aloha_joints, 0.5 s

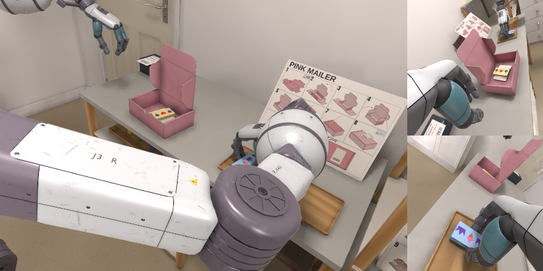R joints 93 55 -74 72 113 -68 -79, 783 -379 39, 4 -1 -100, 9 100 0, 39, tips 22 28 153, 30 88 154, 5 87 154. L joints 95 63 -62 102 95 -60 -21, 746 278 223, 4 -6 -100, -59 80 -7, 25, tips 21 -36 153, 30 -81 154, 6 -81 154. Torso joints 417. Base. Camera 135 -665 641, 64 47 -60, 64 -76 9
[1.661, 1.096, -1.078, 1.777, 1.651, -1.046, -0.362, 0.21, 0.021, -0.036, 0.153, 0.030, -0.081, 0.154, 0.006, -0.081, 0.154, 1.632, 0.955, -1.284, 1.259, 1.980, -1.191, -1.380, 0.33, 0.022, 0.028, 0.153, 0.030, 0.088, 0.154, 0.005, 0.087, 0.154, 0.417, 0.000, 0.000, 0.000]

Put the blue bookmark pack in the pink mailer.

[1.662, 1.096, -1.078, 1.777, 1.650, -1.046, -0.362, 0.21, 0.022, -0.036, 0.153, 0.030, -0.081, 0.155, 0.006, -0.081, 0.154, 1.711, 1.007, -1.300, 1.491, 1.921, -1.139, -1.137, 0.21, 0.022, 0.042, 0.150, 0.030, 0.078, 0.153, 0.006, 0.082, 0.153, 0.417, 0.000, 0.000, 0.000]
